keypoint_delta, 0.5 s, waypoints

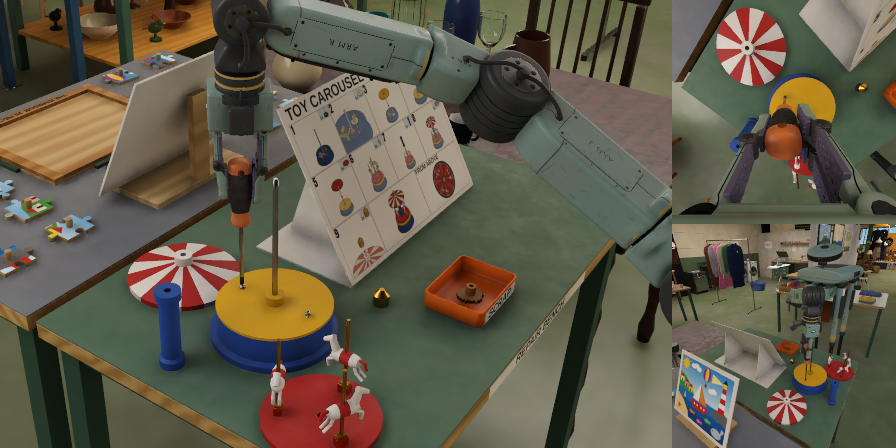R -106 609 1087, -1 100 3, 99 1 13, 31. Base. Camera 835, 2 52 85, 100 -4 0

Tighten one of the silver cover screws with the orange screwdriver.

R500500503535500456458500524 B500500500
